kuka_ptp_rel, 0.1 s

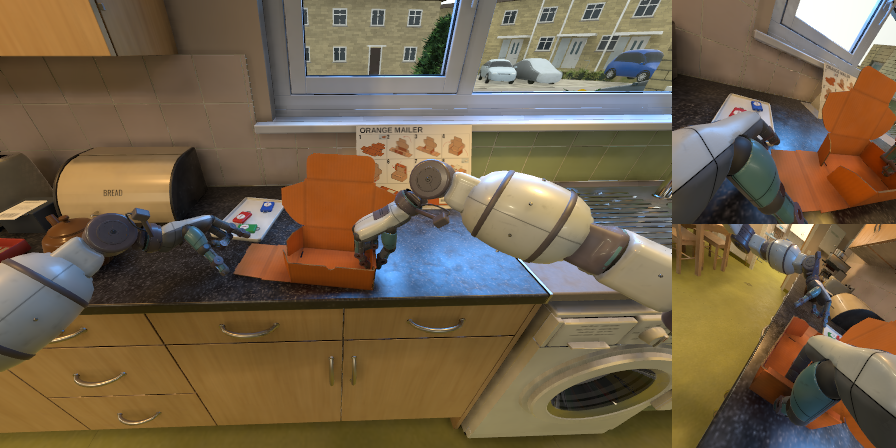R joints 99 44 -70 98 99 -68 -39, 718 -90 41, 1 -1 -100, 7 100 -1, 0, tips 22 43 153, 25 66 152, 9 56 75. L joints 57 56 -24 100 95 -51 28, 752 265 55, -7 -79 -61, -100 9 0, 87, tips 22 15 152, 22 -130 152, 9 -55 95. Torso joints 428. Base. Head 0 34. Camera 227 0 490, 83 0 -56, 0 -100 0

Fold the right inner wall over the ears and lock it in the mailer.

L: GRIP(83.6)
L: SET_thumb({thumb_x -0.2, thumb_y -2.5, thumb_z 1.0})
L: SET_index({index_x 0.1, index_y 2.4, index_z 0.6})
